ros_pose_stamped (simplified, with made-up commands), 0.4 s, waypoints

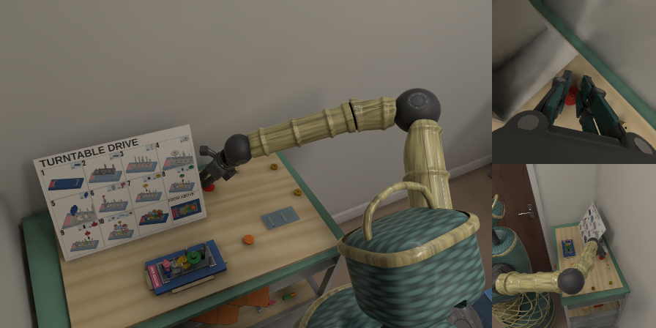R 782 65 58, 42 28 -87, 55 -84 -1, 19. Camera -80 359 1059, 63 -32 -71, -37 -92 8
pose: {position: {x: 0.7817, y: 0.0647, z: 0.0584}, orientation: {x: -0.926, y: -0.275, z: -0.247, w: 0.076}}
gripper: {position: 0.0186}

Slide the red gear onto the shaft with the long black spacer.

pose: {position: {x: 0.7821, y: 0.0643, z: 0.0581}, orientation: {x: -0.926, y: -0.274, z: -0.247, w: 0.076}}
gripper: {position: 0.0076}
